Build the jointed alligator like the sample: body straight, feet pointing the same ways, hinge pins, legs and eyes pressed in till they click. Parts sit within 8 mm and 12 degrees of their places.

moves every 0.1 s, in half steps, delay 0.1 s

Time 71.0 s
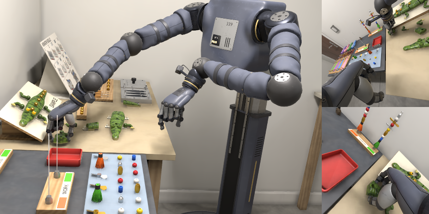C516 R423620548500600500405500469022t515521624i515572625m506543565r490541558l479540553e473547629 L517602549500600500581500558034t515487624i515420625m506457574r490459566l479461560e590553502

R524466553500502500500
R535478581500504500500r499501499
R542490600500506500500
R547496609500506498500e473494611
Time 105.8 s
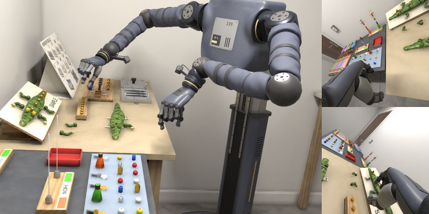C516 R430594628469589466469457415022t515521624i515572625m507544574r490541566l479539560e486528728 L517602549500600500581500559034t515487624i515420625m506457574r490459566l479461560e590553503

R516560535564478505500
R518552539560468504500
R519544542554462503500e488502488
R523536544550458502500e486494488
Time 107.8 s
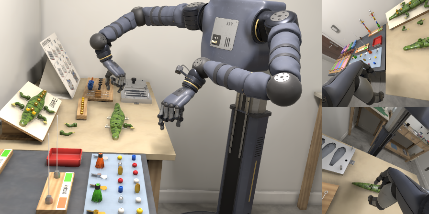C516 R457603659488599506598512487022t515521624i515572625m507544574r490541566l479539560e475525717 L517602549500600500581500559034t515487624i515420625m506457574r490459566l479461560e590553503

R513484506494476485500e495492495
R511486506496480487500
R509488506496484489500
R508490503497488493500
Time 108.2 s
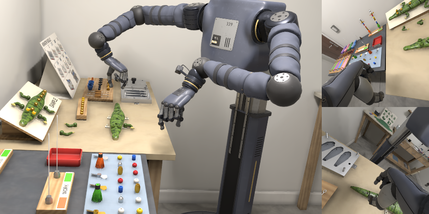C516 R459600661497600502600503502022t515521624i515572625m507544574r490541566l479539560e475524717 L517602549500600500581500559034t515487624i515420625m506457574r490459566l479461560e590553503

R504494503499492496500
R502496500498496498500
hold
hold
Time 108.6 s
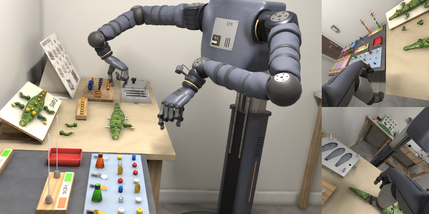C516 R460599661500600500600500507022t515521624i515572625m507544574r490541566l479539560e475524717 L517602549500600500581500559034t515487624i515420625m506457574r490459566l479461560e590553503

hold
R494502487500508500500t500504500i500496500
R485506467500518500500
R474510439500532498500t500504500i500496500
R462512415500546500500t500503500i500497500r500500499
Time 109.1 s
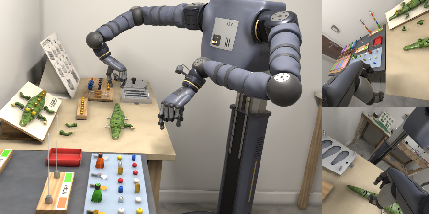C516 R457600654500600500600500494016t515525624i515569625m507544574r490541566l479539560e472526712 L517602549500600500581500559034t515487624i515420625m506457574r490459566l479461560e590553503

R453514395500558500500t500501500i500499500e467516442
R448518386500564500500t500503499i501496499e468516436
R446518384500566500500t500499500i499500500e472516437
R448516384500566502500t500504499i500495499l500500499
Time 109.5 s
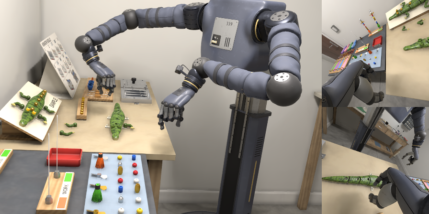C516 R448603633501600501590499456013t515527624i516566625m507544574r490541566l479539559e467529702 L517602549500600500581500559034t515487624i515420625m506457574r490459566l479461560e590553503

R446516384500564502500t500509498i501491498m500500497r500500497l500500497
R446516384500564502500t501513497i502487497l501500497
R446518384500566502500t500496501i500505501m499500501r500500501l500500501e485514433
R446518384498566502500i499509502r500500502l500500502e488512429
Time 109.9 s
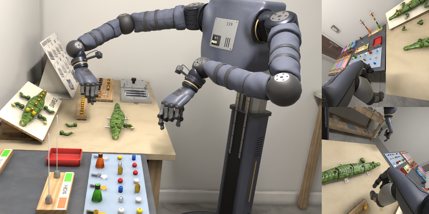C516 R435607605501600501554500416000t516536622i516557623m507544572r490540564l479539557e461534684 L517602549500600500581500559034t515487624i515420625m506457574r490459566l479461560e590553503

R446516384498566502500e490508425
R448516384500566502500m500500501r500500501l500500501
R449516390499562504500
R455514403499554504500
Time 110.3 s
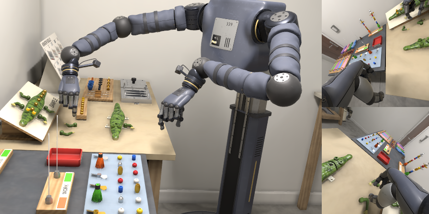C516 R424611581502600500509500400014t515526624i516566625m506544574r490540566l479539559e460536666 L517602549500600500581500559034t515487624i515420625m506457574r490459566l479461560e590553503

R467510430500540502500
R479506456500526502500
R489502482
R497500495500504502500
